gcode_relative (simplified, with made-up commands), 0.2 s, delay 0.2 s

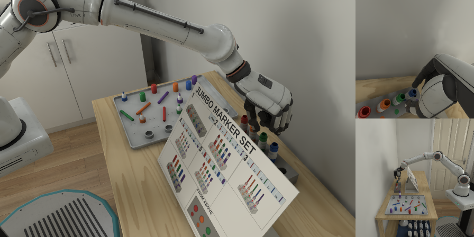R 688 -544 148, 3 -5 -100, 52 -85 6, 20, tips 21 38 177, 22 96 178, 9 62 105, -14 57 94, -30 55 84. Base. Camera 130 -900 715, 44 63 -64, 79 -61 -6

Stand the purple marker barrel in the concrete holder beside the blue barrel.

G91 G1 X2.8 Y45.2 Z0.2 A0.7 B0.6 C2.3 S19.8
